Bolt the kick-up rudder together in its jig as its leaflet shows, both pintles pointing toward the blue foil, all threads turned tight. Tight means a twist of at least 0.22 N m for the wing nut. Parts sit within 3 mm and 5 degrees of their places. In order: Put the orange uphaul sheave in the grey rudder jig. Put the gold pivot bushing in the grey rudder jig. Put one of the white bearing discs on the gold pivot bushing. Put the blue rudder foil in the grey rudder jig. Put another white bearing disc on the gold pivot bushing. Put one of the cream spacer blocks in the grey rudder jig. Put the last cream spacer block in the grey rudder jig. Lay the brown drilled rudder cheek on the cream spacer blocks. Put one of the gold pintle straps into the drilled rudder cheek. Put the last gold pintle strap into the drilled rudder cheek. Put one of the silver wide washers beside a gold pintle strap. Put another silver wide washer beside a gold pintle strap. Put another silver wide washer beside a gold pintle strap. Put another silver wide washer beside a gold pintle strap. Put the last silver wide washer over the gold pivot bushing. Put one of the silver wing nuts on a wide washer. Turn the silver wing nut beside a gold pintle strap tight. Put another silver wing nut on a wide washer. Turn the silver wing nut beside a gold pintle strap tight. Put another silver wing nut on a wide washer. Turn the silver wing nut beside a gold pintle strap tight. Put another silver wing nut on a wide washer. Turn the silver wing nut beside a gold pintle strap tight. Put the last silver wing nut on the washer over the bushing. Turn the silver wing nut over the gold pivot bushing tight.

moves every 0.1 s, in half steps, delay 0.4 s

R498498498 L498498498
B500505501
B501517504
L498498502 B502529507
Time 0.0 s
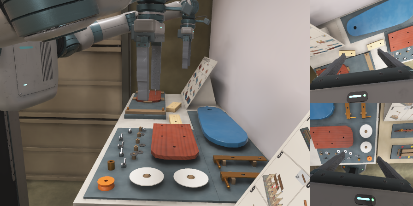C514 R497534406500600500480500402128e467487329 L537531548500600500480500402128e466477594

R500498510 B503532508
B502523506
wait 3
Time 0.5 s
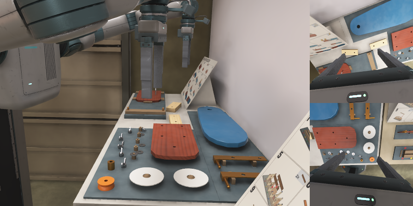C514 R500534414500600500481500402128e469487336 L538530556500600500481500402128e467477600

hold
hold
hold
hold
hold
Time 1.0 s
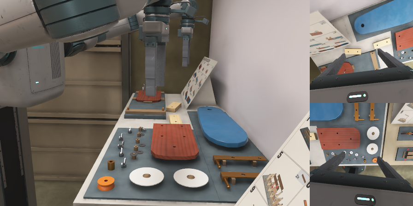C514 R501534418500600500481500402128e472487342 L538529560500600500482500402128e467476607

hold
hold
hold
hold
hold
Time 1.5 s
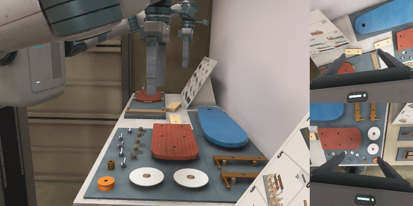C514 R501534420500600500482500402128e473487343 L538531563500600499482499402128e467477607

hold
R499496476500506500500e487486486 L489502476500500500460
R502494452500514500500e469476465 L480510451500500500460
R505490416500524500500e448474440 L465520419500500500460
R506486388500534500500e433480424 L454526390500500500464
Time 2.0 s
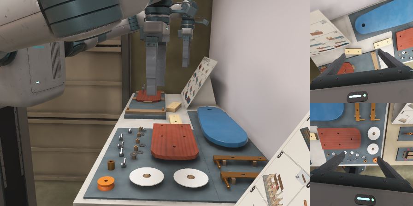C514 R501534420500600500482500402128e472487343 L538531562500600500482500402128e467477607

R507484366500540500500e417472415 L447532370
R507482356500544500500e413476417 L443534360
R509482350500544498500e413482423 L441538358
R509482348500546498500 L441538356
R509482348500546500500 L439540356
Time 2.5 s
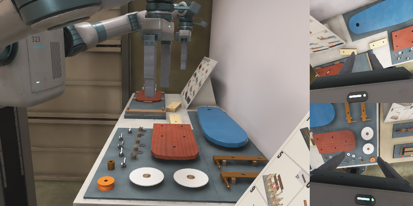C514 R502533408500600500469500405128e466483335 L534534550500600500482500402052e468476606

R509482348500546500500 L439538354e567478424
R509482348498546500500 L439540354e571478414
R509482348498546500500 L441538354498502500500e573476405
R509480348498546500500 L439538354e576480395
R509480348498546500500 L439540354e576486387
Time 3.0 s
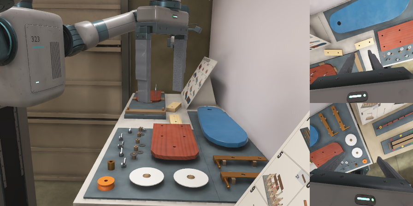C514 R505529380500600501443500418128e449481320 L523541524500600500482500402052e477473597

R509482348498546498500 L441540354e574488377
R509482350498546498500 L441540356e571490366
R509484358498544498500e464484487 L441538356e567494360
R509484368498540500500e474480493 L439538356e561498352
R508484394498532500500 L439540356e555506348
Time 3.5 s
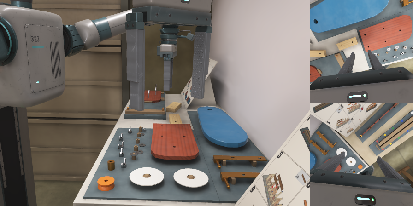C514 R507526351499600501421500439128e437482311 L512549496500600501481501402052e491468579

R505486420498524500500 L441540356e548510344
R502490452 L441540358e538512339
L441538358e530516339
L439538358e520518335
R498496500498502498500 L439540358
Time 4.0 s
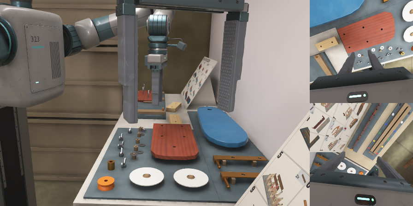C514 R509524325500600501408500462128e430480308 L501557468500600501481501402052e504466553

L441540358
L441540358
R500498504500500500500 L441538358
L441538358e476536343
L441538358
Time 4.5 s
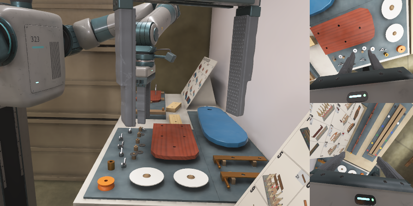C514 R510523321500600500406500466128e429480308 L491564441500600501481501402052e509468521

L441538358498502500500
L443538364
L446534374
L456528396e456536396
L467520423
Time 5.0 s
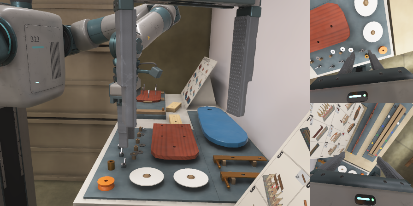C514 R510523321500600500406500466128e429480308 L480572413500600501481501402052e507475491

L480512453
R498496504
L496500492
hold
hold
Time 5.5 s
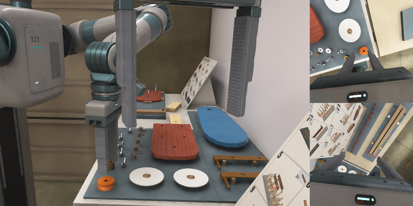C514 R510523320500600500406500466128e429480308 L471578392499600501480501402052e498482468

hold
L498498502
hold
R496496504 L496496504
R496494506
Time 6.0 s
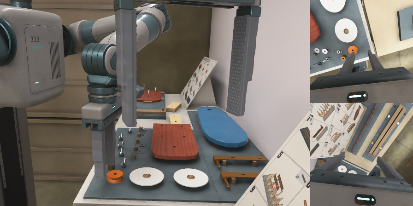C514 R510523321500600500406500466128e429480308 L471579389500600500480500402052e497483465

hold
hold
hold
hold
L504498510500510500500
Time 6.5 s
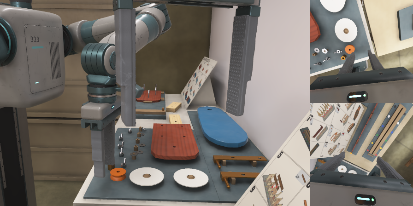C514 R510523321500600500406500466128e429480308 L470579390500600500480500402052e497483465

L507498520500520500500
L513498530500532500500
L515498535500540500500
L517498539500544500500
R498498502 L519498539500546500500
L519498539500546498500
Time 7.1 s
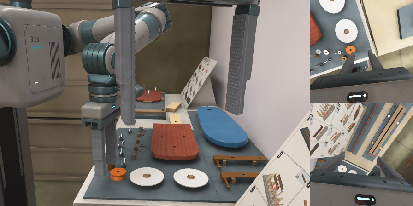C514 R509523321500600500406500466128e429480308 L471579390500600500477500403052e498483466

L519498539500544498500
L515498535500540500500
L511498528500532500500e511500522
hold
hold
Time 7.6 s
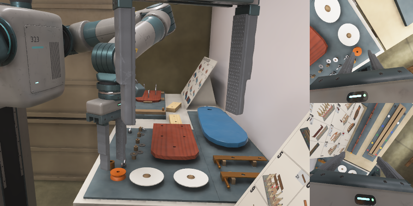C514 R509523321500600500406500466128e429480308 L475579398500600500448500414052e502484473

L500500506500504500500
hold
hold
hold
L498508502500510500500
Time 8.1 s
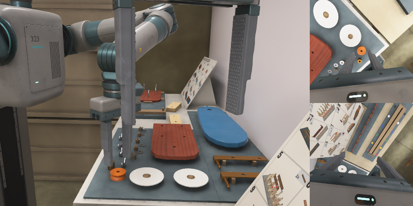C514 R509523321500600500406500466128e429479308 L476579402500600500435500424052e504483477

L498522500500516500500
L498538500500518500500
L498550500
L498550500
L498544502
L500528502
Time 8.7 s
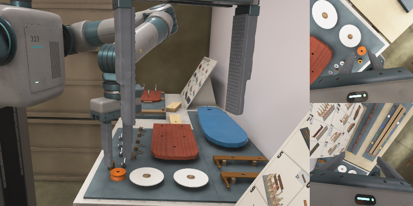C514 R509523321500600500406500466128e429479308 L477580402500600500432500427052e504484477

hold
L498504502
hold
hold
hold
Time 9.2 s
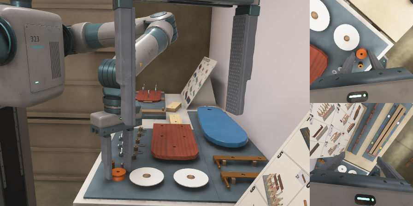C514 R509523321500600500406500466128e429479308 L477589402500600500428500431052e504491476

L498498502500500500460
L500498502500500500460
L500498502500500500460
L500498502500500500490
L498494502500500500490
L498476502500500500490
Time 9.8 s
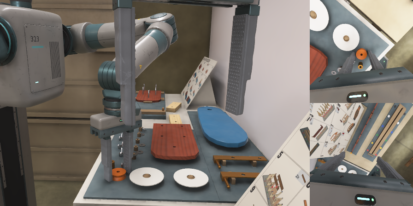C514 R509523321500600500406500466128e429479308 L476589402500600500428500431052e504491476

L498452506
L503428528e505450528
L506416556
L513428595
L516448625
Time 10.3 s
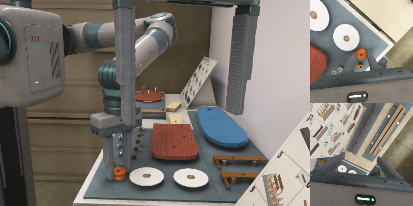C514 R509523321500600500406500466128e429479308 L477588401500600500428500431041e504491476

L517472647e531466631
L518484657500498500500
L518492661502498500500
L518492661
L518494661
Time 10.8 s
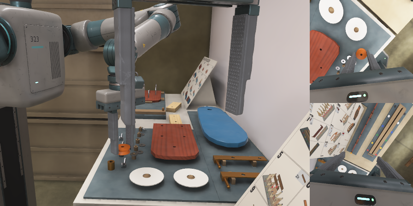C514 R509523321500600500406500466128e429480308 L479576415500600499428500431041e507481488

L518494661502498500500e500490660
L520494663e490492664
L518494661e480492667
L518494661e470498671
L516494661502498500500e458502675
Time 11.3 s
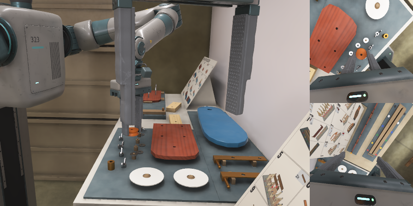C514 R509523321500600500406500466128e429480308 L483574445500600499429500430041e511477516

L514494661e446506674
L514494661e432510678
L512494661e418512679
L512494661502498500500e404518679
L510494660e390524672
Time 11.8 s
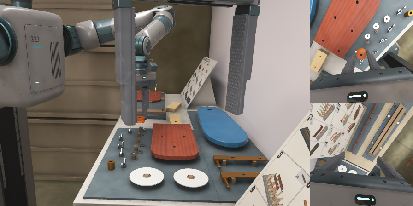C514 R509523321500600500406500466128e429480308 L487573475500600499429500429041e508475549

L510494660e378534664
L508494660502498500500e366540653
L508494660e357548643
L508496660e349556631
L508494662502498500500e346564613
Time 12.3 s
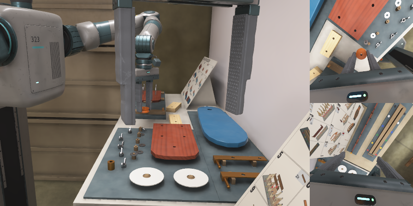C514 R509523321500600500406500466128e429480308 L490572505500600499430500429041e491478583

L506496662e344572598
L506494662
L506494660502498500500
L506494660
L506494662
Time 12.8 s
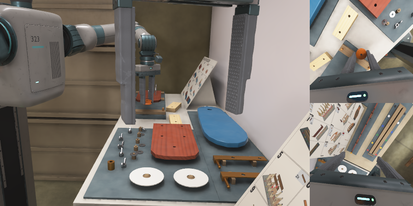C514 R509523321500600500406500466128e429480308 L492571535500600499431499428041e463487612

L504494662e389570524
L504492662504498500500e403566517
L504492662
L504492662
L504492662502498500500
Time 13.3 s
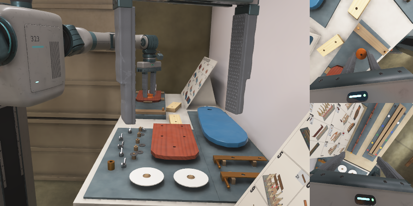C514 R509523321500600500406500466128e429480308 L493570566500600499431499427041e434503625

L504492662e456528500
L504492662e468526499
L504492662504498500500
L502492662
L502490662504496500500
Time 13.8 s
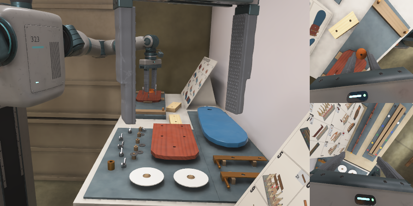C514 R510523321500600500406500466128e429480308 L494570596500600499432499427041e417514628

L502490660e506494500
L503490652e516490501
L503490640e524486501
L502492616e524484501
L503492592
